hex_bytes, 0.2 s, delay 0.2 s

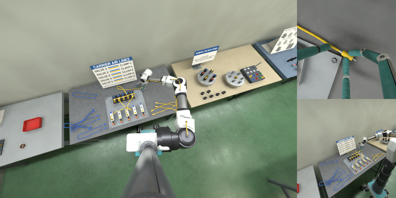R -90 1126 584, -27 96 -3, 96 27 10, 32, tips 0 -47 200, 12 4 201, -6 3 199. Base. Head -2 69. Camera 1143, 0 93 36, 100 0 0

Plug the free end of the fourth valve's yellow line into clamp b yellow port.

86486A7958037E57AFE72800800800800800800800800800800800800800800
